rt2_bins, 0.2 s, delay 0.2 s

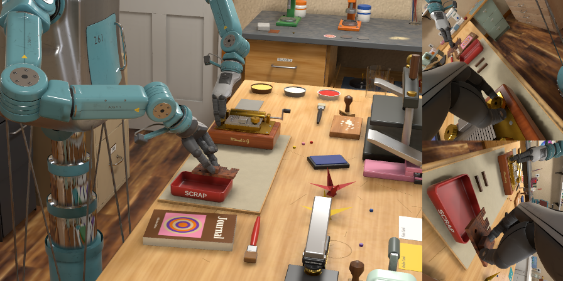R 490 -262 106, 57 -6 -82, 2 100 -6, 8, tips 15 30 124, 16 62 126, 7 45 63. L 410 144 72, 0 0 -100, -1 100 0, 10, tips 15 -30 124, 16 -65 125, 7 -44 70. Base. Camera 843 -1717 755, -22 90 -36, 97 25 2

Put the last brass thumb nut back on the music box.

0 128 128 128 128 128 128 255 128 128 128 128 128 128 128 128 128 128 128 131 128 128 128 255 128 128 128 128 128 128 128 128 126 128 128 128
